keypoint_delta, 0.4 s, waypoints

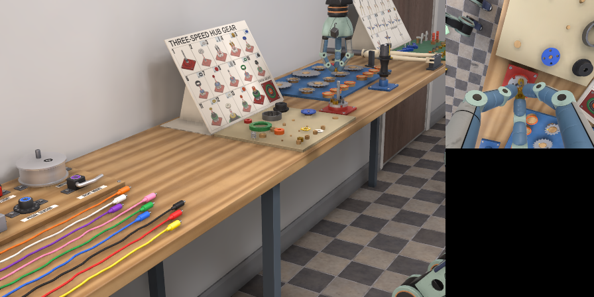R 325 396 1834, -1 100 -1, -71 0 71, 10, tips 0 -12 147, 12 6 146, -12 7 147. Base. Camera 551, -1 33 94, 100 4 0

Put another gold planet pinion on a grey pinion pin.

R531528541498499511507499492t500509496i489494494m511493494
